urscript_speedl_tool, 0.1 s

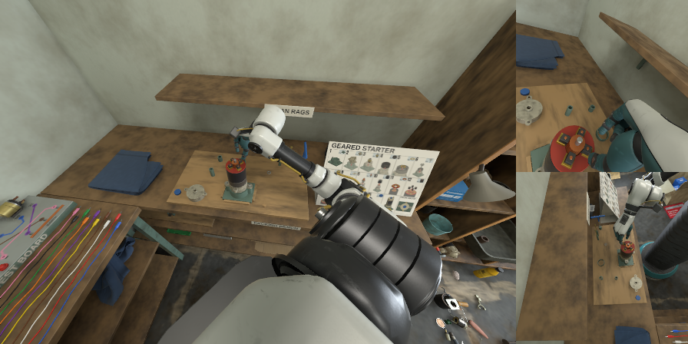R -68 464 492, -17 98 -5, -54 -5 84, 18, tips 15 25 126, 15 71 127, 7 43 74, -10 40 66, -22 40 59. Base. Head -43 49. Camera 725, 0 76 65, 100 0 0

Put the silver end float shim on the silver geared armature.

speedl(in_tool([0.000, 0.000, 0.000, 0.00, 0.00, 0.00]), a=5)
rq_move(80)
set_thumb([0.000, -0.092, -0.020])
set_index([0.005, 0.085, -0.017])
set_middle([0.000, 0.000, 0.000])
set_ring([0.000, 0.000, 0.000])
set_little([0.001, -0.012, 0.002])
set_base([0.000, 0.000, 0.00])
set_head([0.00, 0.00])
